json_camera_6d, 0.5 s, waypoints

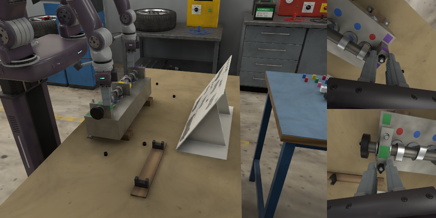R -206 -32 942, 0 87 50, -9 -49 86, 22. L -164 -228 1292, 0 87 49, -21 -48 85, 22. Base. Camera 627, 0 -87 -49
{"right": {"position": [-0.206, -0.032, 0.942], "rotation": [-0.996, 0.046, -0.074, -0.087, -0.495, 0.865], "gripper": 0.022}, "left": {"position": [-0.164, -0.228, 1.292], "rotation": [-0.978, 0.103, -0.183, -0.210, -0.481, 0.851], "gripper": 0.022}, "base": [0.000, 0.000, 0.000]}

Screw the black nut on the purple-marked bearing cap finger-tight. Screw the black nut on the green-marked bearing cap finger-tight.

{"right": {"position": [-0.206, -0.032, 0.943], "rotation": [-0.312, 0.470, -0.825, -0.950, -0.153, 0.272], "gripper": 0.022}, "left": {"position": [-0.164, -0.229, 1.292], "rotation": [-0.193, 0.484, -0.853, -0.981, -0.096, 0.168], "gripper": 0.022}, "base": [0.000, 0.000, 0.000]}
